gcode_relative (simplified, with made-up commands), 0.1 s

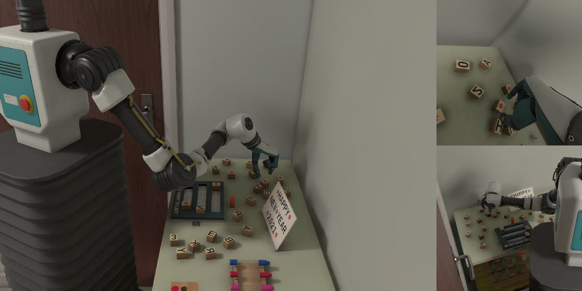R 437 -503 880, -11 -13 -99, 81 -59 -1, 21, tips 15 22 124, 15 72 125, 6 43 74, -10 40 66, -21 39 60. Base. Camera -671 -852 1583, 80 39 -46, 45 -89 2

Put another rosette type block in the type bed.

G91 G1 X0.2 Y0.3 Z-0.6 A-0.2 B-0.2 C0.0 S21.1
